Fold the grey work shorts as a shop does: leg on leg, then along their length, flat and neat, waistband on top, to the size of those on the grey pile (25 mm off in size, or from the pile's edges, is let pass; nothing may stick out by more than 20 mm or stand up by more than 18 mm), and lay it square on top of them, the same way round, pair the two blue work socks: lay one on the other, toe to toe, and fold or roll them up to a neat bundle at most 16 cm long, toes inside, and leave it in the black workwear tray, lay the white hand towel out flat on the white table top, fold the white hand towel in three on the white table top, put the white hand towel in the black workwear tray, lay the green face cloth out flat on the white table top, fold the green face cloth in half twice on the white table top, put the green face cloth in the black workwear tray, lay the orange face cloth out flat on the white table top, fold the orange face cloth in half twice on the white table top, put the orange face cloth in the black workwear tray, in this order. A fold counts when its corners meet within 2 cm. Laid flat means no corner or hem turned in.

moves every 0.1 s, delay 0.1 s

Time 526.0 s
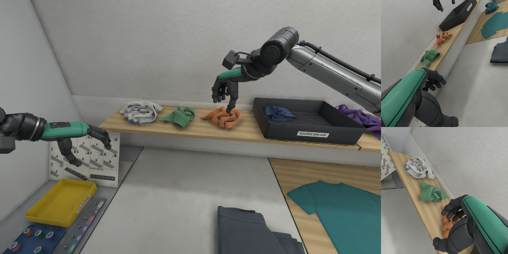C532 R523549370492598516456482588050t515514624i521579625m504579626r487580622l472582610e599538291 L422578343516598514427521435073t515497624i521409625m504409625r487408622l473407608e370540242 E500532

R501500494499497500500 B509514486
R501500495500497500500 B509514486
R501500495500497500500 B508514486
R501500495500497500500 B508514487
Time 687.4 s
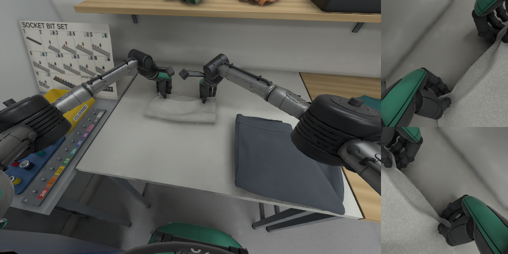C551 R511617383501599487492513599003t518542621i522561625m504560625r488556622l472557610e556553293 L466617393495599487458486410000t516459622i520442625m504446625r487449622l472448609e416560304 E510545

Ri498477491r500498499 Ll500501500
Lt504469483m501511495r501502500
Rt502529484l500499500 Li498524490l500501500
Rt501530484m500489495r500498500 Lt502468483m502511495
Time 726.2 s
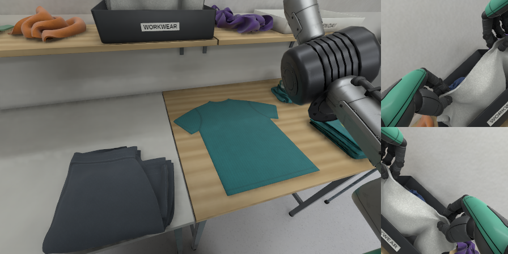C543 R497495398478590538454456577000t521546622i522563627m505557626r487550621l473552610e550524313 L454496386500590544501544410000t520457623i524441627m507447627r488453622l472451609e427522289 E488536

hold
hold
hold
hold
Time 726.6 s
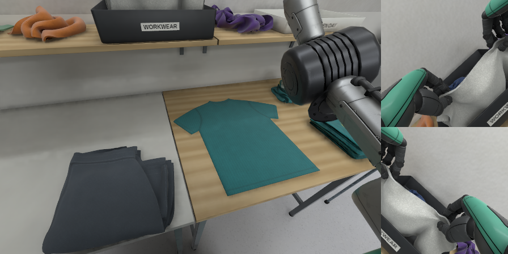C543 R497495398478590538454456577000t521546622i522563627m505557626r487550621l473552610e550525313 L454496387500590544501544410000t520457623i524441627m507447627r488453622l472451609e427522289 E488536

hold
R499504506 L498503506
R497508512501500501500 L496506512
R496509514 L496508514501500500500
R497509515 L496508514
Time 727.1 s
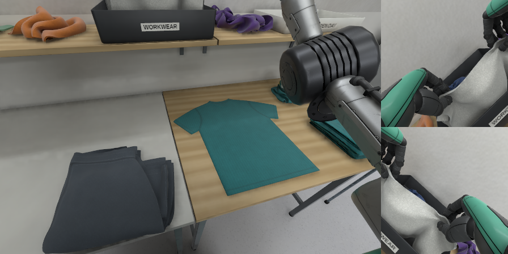C543 R497497401478590538454456577000t521546622i522563627m505557626r487550621l473552610e549525313 L453497389500590544501544410000t520457623i524441627m507447627r488453622l472451609e428522289 E488536

R497508514 L496508514501500500500
R497508514501501501500 L496507513
R496508513502501501500 L495508513502500500500
R497509513502500501500 L495509513
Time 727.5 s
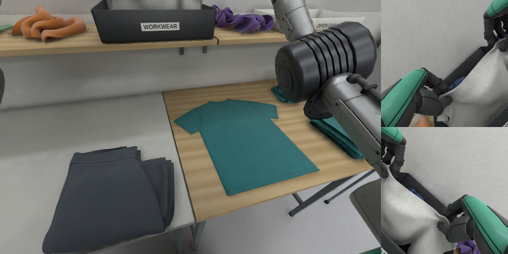C543 R495501408477589539455455577000t521546622i522563627m505557626r487550621l473552610e546523313 L451501395500589545501545411000t520457623i524441627m507447627r488453622l472451609e430521289 E488536

R496511513502500501500 L496511513502500500500
R496510514502500501500 L496510513502500500500
R497510513502500501500 L496510513502500500500
R497509513502500501500 L496510513503499500500
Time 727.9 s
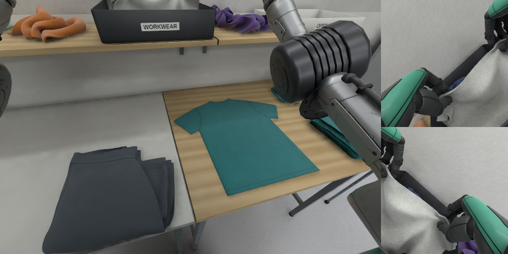C543 R493506414476588541456453576000t521546622i522564627m505557626r487550621l473552610e544523313 L449505401500588547500547412000t520457623i524441627m507447627r488453622l472451609e431522289 E488536

R496510513502500501500 L496510513
R496510513 L496510513502500500500
R498510511 L497510510
R498510509501500501500 L497510508
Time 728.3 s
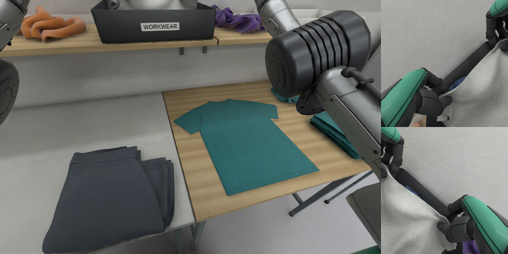C543 R492510420475587542456451575000t521546622i522564627m505557626r487550621l473552610e541519311 L447510407500587549501549413000t520457623i524441627m507447627r488453622l472451609e434521290 E488536

R498509508502501501500 L498510508501500500500
R498509507 L498509508
R498508505 L498510508501500500500
R499504502 L498509507
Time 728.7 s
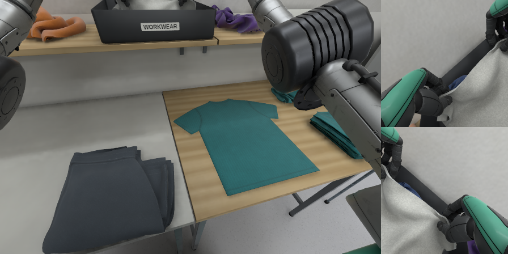C543 R491515423474586544457449575000t521547622i522564627m505557626r487550621l473552610e538516310 L446515411500586550500550414000t520457623i524441627m507447627r488453622l472451609e436521290 E488536

L498506504501500500500
hold
R500499500
L500499500
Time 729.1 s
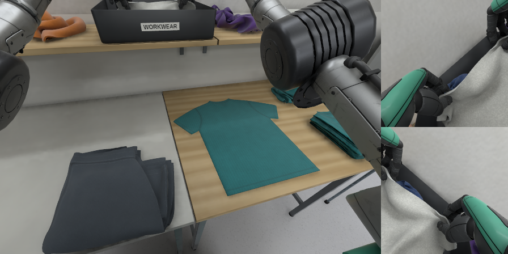C543 R491516424474586544457449575000t521547622i522564627m505557626r487550621l473552610e537516310 L445517413500586551500551414000t520457623i524441627m507447627r488453622l472451609e437520290 E488536

hold
hold
hold
hold
R500500500501500500500 L500500500
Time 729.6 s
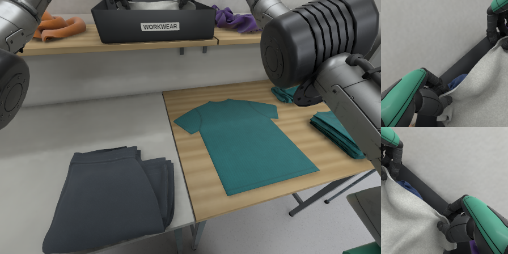C543 R491516424474586544457449575000t521547622i522564627m505557626r487550621l473552610e537515310 L445517413500586551500551414000t520457623i524441627m507447627r488453622l472451609e438520290 E488536

R500502501 L500501501501499500500
R500505503501500501500 L500502502502499500500
R499504503502501502500 L499503502502499500500e493506501
R499505502502501501500 L499503502502499500500e493504501
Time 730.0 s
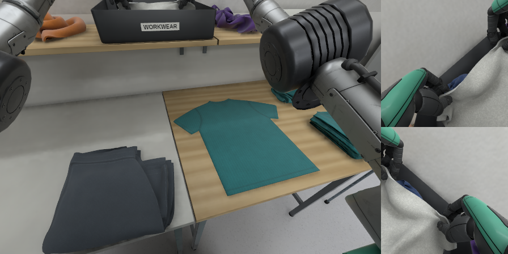C543 R491517425474585545457448574000t521547622i522564627m505557626r487550621l473552610e537517310 L445518414499585552501552415000t520457623i524441627m507447627r488453622l472451609e437521290 E488536

R500506503502501501500 L499503502
R499503503 L501502501501499500500
R499504502502501501500 L501503501502499500500
R499503502 L500503501502499500500
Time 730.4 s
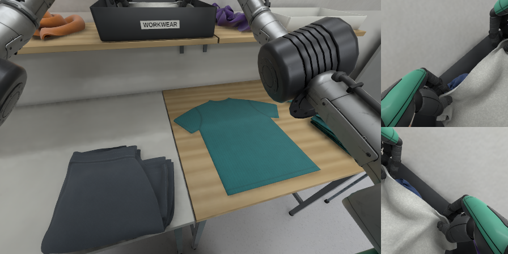C544 R490518426473584548459446573000t521547622i522564627m505557626r487550621l473552610e539522311 L445518415498584554502554416000t520457623i524441627m507447627r488453622l472451609e436522290 E488536

R500505503502500501500 L499503502502499500500
R499504502502500501500 L499503503
R499505502502501501500 L499503502501499500500
R500504502502501501500 L500502501502499500500
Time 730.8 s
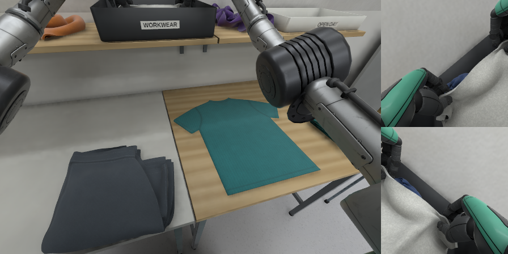C543 R490520427473582550460443572000t521547621i522564627m505557626r487550621l473552610e539525312 L445520416498583556503556417000t520457623i524441627m507447627r488453622l472451609e435524290 E488536

R500504503502501501500 L499503502502499500500
R499505503502501501500 L499502502502499500500
R499504503502501501500 L500502502
R500503502 L500502501501499500500
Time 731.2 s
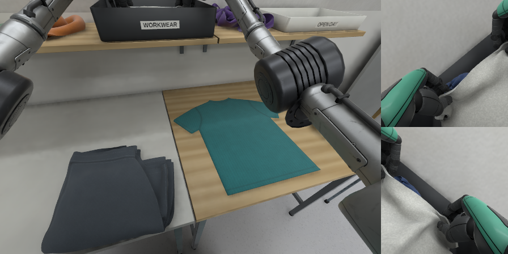C543 R490522428472580553462440571000t521547621i522564627m505557626r487550621l473552610e540528313 L445521417497581558504558419000t520457623i524441627m507447627r488453622l472451609e435525290 E488536

hold
hold
hold
hold
R500498500t500527484i498471488 L500498501t500468482i495527488
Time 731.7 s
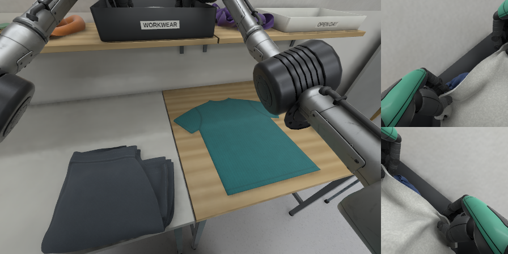C543 R489523429472580554463440571000t521547621i522564627m505557626r487550621l473552610e540529313 L445522417496581559505559419000t520457623i524441627m507447627r488453622l472451609e435526290 E488536

R500497501501500501500t498517492i498478492m499492496r500502500l499503500 L499497501501500500500t499478490i496521492m498509495r500497500l500497500
R500497501t496497500i499491496m499500498r500509501l499508500 L499497501t496499499i497505497m497497498r500494499l500490500
R500497500t495490503i501494498m499501500r500508500l500507500 L499498501501500500500t495505501i497504497r500492500
R500496500501500501500t495482503i501499498m500506499r500508500l500509500 L500496501502500500500t494511501i496498497m499492498r500489500l500491500
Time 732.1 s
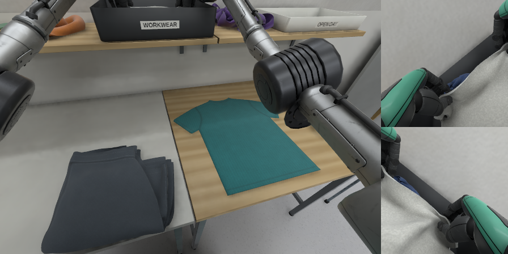C543 R489523430472579554463439570000t520546622i520564627m504558626r487553621l472555609e539528313 L444521418497580559505560420000t520457623i525440628m505446627r488450622l472448609e435525290 E488536

R500497501t494488502i501497499m500503500l500505500 L499496501t495508502i497503498m500497499r500495500l500496500
R501497501501500500500t496486500i500504498m500507499r500508500l500507500 L499497501t496510501i498496499m500493500r500492500l500493500
R500495500502500500500t499498500i500502500m500501500r500503500l500503500 L500496500501500500500t499505500i500497500m500497500r500496500l500495500
R500492499t501496500i500507500m500506500r500507500l500508500 L500493499502500501500t501507499i501492500m500492500r500491500l500492500
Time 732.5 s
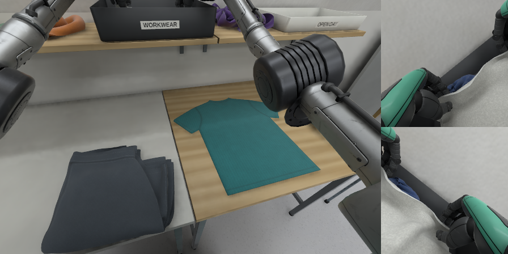C544 R489521430471578555464438570018t514529625i521561625m504563625r487562621l472563610e539527312 L444520418497579561505561421013t514468625i520441625m504440625r488441621l472439609e436524290 E488536

R500488499501501501500t502500500i500504501m500503501r500504500l500505500 L500489499t502500499i501498500m500499500r500498500l500498500
R500485498501500501500t501496500i500507500m500507500r500507500l500507500 L501486499502500500500t501504500i500494501m500494501r500493500l500494500
R501485498502500501500t500499500i500502500m500501500r500502500l500502500 L501487498t500502500i500497500m500498500r500497500l501497500
R501484498t500496500i500505500m500504500r500504500l500504500 L500487498502500500500t500506500i500493500m500493500r500493500l501493500
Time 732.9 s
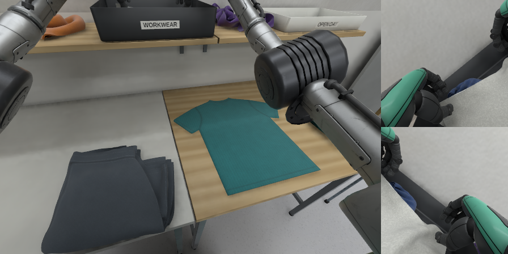C544 R490517430470577557465436568028t515526625i521568625m504568625r487569621l472571610e539525312 L444516418496578563504563422023t515472624i521435625m504434625r488434621l472432609e437522290 E488536

R500486499501500501500i500503500 L501488498
R499492499 L500493499l500496500
R500497499 Lm500499500
R501500500 L500499500
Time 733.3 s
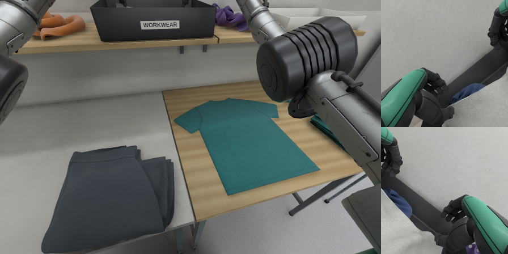C543 R489511429469575558466434567035t515522625i521572625m504572626r487572621l472574610e538522312 L444511418496577564504564423035t515478624i521428625m504428625r488428621l473426609e437520290 E488536

hold
hold
hold
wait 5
R503492489497499498500 L503493489497501500500e486502499
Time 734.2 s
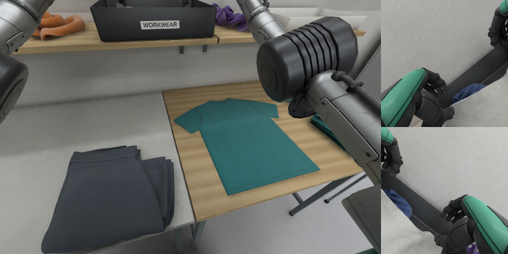C544 R490511429469576558466434567036t515522625i521572625m504572626r487573621l472574610e538522312 L444511418496577564504564423035t515478624i521428625m504428625r488427621l473425609e437520290 E488536

R506485477494498496500 L505486478493502500500
R508483472493498495500 L506483472491502499500
R508484471492498495500 L506483471490503499500
R510486470489497494500 L506486470488504500500
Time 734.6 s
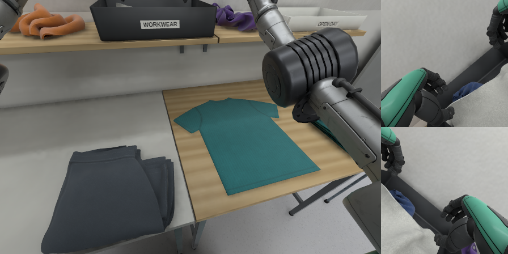C544 R492507422472581552461441571036t515522625i521572625m504572626r487573621l472574610e543525313 L446507410498582558503558418035t515478624i521428625m504428625r488427621l473425609e431520289 E488536

R511488468487495492500 L506489468486504500500
R512490467487495492500 L506491467485505500500
R511491469488496493500 L505492469486505500500
R507494481492497495500 L504494480492503500500
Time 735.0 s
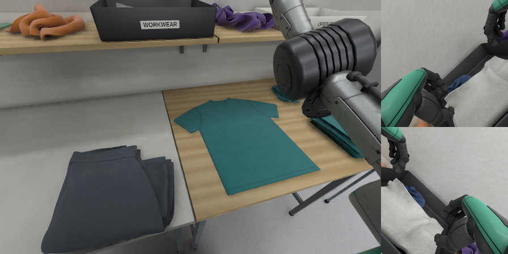C544 R497502408478591536452458577036t515522625i521572625m504572626r487573621l472574610e546522313 L448502396501591541498541409035t515478624i521428625m504428625r488427621l473425609e428517287 E488536

R503497493 L502497493497501500500
R500500499
R499500500499500500500
hold
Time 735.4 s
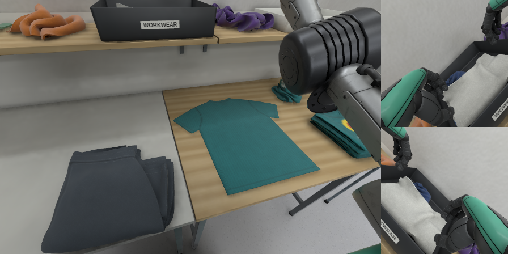C543 R499501403482594530448465578036t515522625i521572625m504572626r487573621l472574610e546519312 L449501391502594535496535406035t515478624i521428625m504428625r488427621l473425609e428515287 E488536

R500499499
hold
hold
L500501500
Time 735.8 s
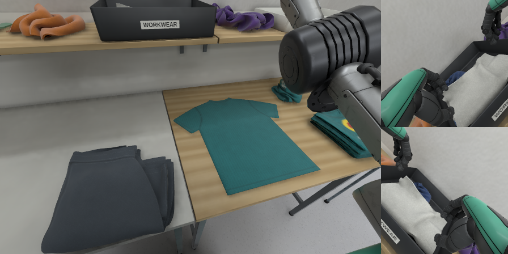C543 R498501402481594529448466579036t515522625i521572625m504572626r487573621l472574610e546519312 L450501391502594535496535406035t515478624i521428625m504428625r488427621l473425609e428515287 E488536

R500501500e504497501
hold
Re503498499 Le498496498
L500501500
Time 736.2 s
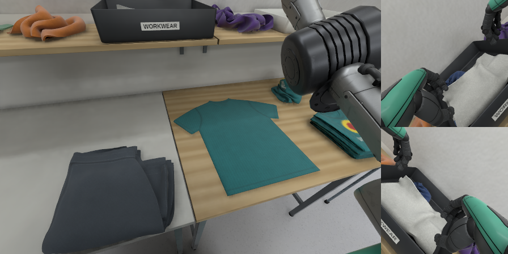C543 R498502403482594529449466579036t515522625i521572625m504572626r487573621l472574610e547519312 L449502391502594535496535406035t515478624i521428625m504428625r488427621l473425609e427516287 E488536

Re502497498 L500500500e497495497
Re503498498 Le497497498
Re504495497 Le497493496
R500504500e503497498 Le496495497
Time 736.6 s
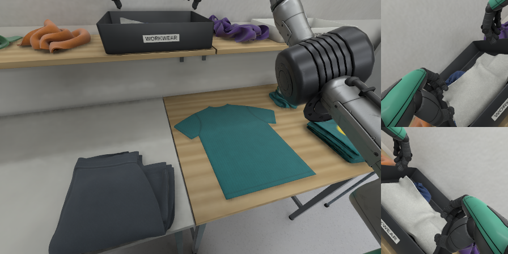C542 R498508405481594529448465578036t515522625i521572625m504572626r487573621l472574610e548524314 L449508394501594535496535406035t515478624i521428625m504428625r488427621l473425609e426520288 E488536

Re503495497 Le497494496
Re504494496 Le497493496
Re504493496 Le497492496
Re504494496 L500502499e497493496
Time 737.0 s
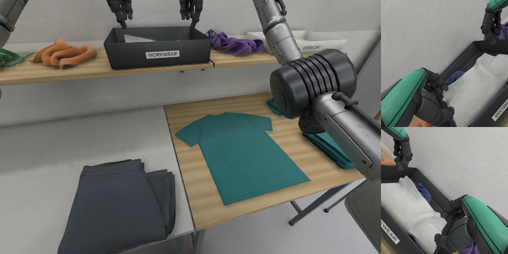C540 R497517409481594529448465578036t515522625i521572625m504572626r487573621l472574610e548530316 L448517397502594535496535406035t515478624i521428625m504428625r488427621l473425609e424525290 E488536

Re504493496 Le496491495
Re503493496 Le497491495
R500500499e503493495 Le498491495
Re504492495 Le498490495
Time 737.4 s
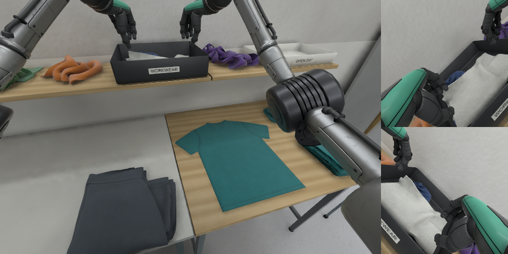C539 R496527412481594529448466578036t515522625i521572625m504572626r487573621l472574610e549537317 L447526400501594535496535406035t515478624i521428625m504428625r488427621l473425609e421531291 E488536

Re504491495 L500500499e497490495
Re503491495 Le497490495
Re503491495 Le498490495
Re503491495 Le498490496
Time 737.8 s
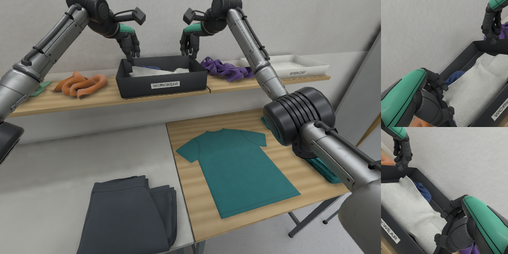C537 R495537414481594529448466578036t515522625i521572625m504572626r487573621l472574610e550544318 L446537403501594535496535406035t515478624i521428625m504428625r488427621l473425609e420538291 E488536

Re503491496 Le498490496
Re503492496 Le498491496
R500499499e502492497 Le498492497
Re502493497 L500499499e499492497
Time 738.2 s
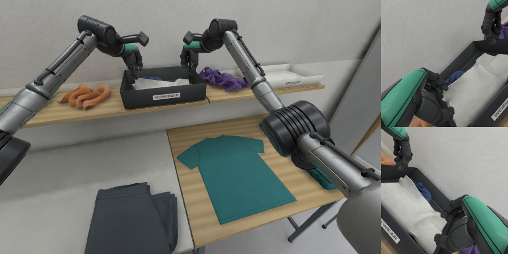C536 R495547416481594529448466578036t515522625i521572625m504572626r487573621l472574610e551549318 L446547405501594535496535406035t515478624i521428625m504428625r488427621l473425609e418543291 E488536

Re501494497 Le499493498
Re501494498 Le499493498
Re501495498 Le500495498
hold
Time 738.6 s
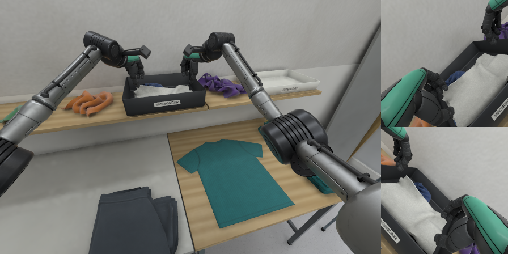C536 R495553417481594529448466578036t515522625i521572625m504572626r487573621l472574610e551553317 L446553406501594535496535406035t515478624i521428625m504428625r488427621l473425609e418546291 E488536

L501498500
Re501498500 Le500498500
R500498500
hold
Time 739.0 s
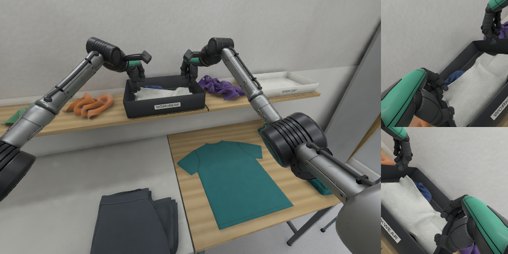C536 R495556417481594529448466578036t515522625i521572625m504572626r487573621l472574610e552554317 L446556406501594535496535406035t515478624i521428625m504428625r488427621l473425609e418548291 E488536

hold
hold
hold
R501499499498501499500t500498500i500501500m500502500r500502500l500502500 L500499498498499500500t500503500i500497500m500498500r500497500l500497500
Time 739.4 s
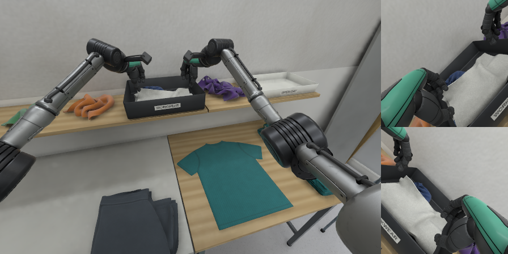C536 R495556417481594529448466578036t515522625i521572625m504572626r487573621l472574610e552555317 L446556406501594535496535406035t515478624i521428625m504428625r488427621l473425609e418548291 E488536

R501500498497502498500i500502500 L501500497496498500500t500504500m500497500
R501500497496502498500t500493500i500506500m500507500r500507500l500507500 L502500496495498500500t500507500i500494500m500494500r500494500l500494500
R501500497496502498500t500498500i500502500m500502500r500502500l500502500 L502500496495498500500t500503500i500498500m500497500r500498500l500498500
R501500498496502498500t500494500i500506500m500506500r500506500l500506500 L501500497495498500500t500507500i500494500m500493500r500493500l500494500
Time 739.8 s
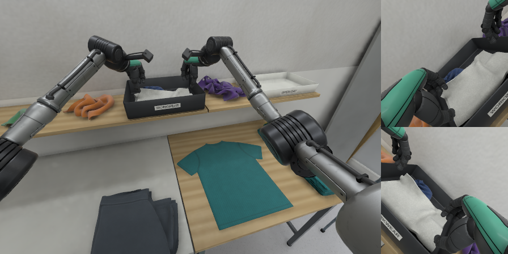C536 R495557417484596525450471581044t515518625i521576625m504576626r487577622l472579610e551553317 L446557404501596529499529404045t515483624i521423625m504423625r488423621l473420610e419547291 E488536

R500501498496502497500t500498500i500501500m500501500r500501500l501501499 L501501497495498500500t500502500i500498500m500498500r500498500l500498500
R500500497496502497500t500493500i500507500m500507500r500507500l501507500 L501501497495498500500t500507500i500493500m500493500r500493500l500494500
R501500497496503498500t500498500i500501500m500501500r500501500l500501500 L501500497496498500500t500502500i500498500m500499500r500498500l500498500
R502501498496503498500t500494500i500506500m500506500r500506500l500506500 L501500496496497500500t500507500i500493500m500493500r500493500l500494499
